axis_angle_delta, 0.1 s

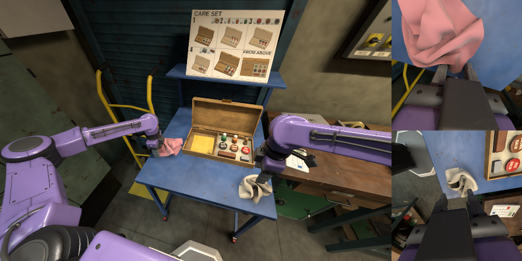R 416 -136 983, 1 0 -100, 100 2 1, 50. L 497 341 833, 0 0 -100, -98 -22 0, 43. Base. Camera 129 22 1415, 70 20 -69, 27 -96 0

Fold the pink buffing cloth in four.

right position: 0.0 0.0 0.0
left position: 0.0 0.0 -0.2; rotation: 0.99 0.15 -0.01 0.3; gripper: 4.3
base: 0.0 0.0 0.0
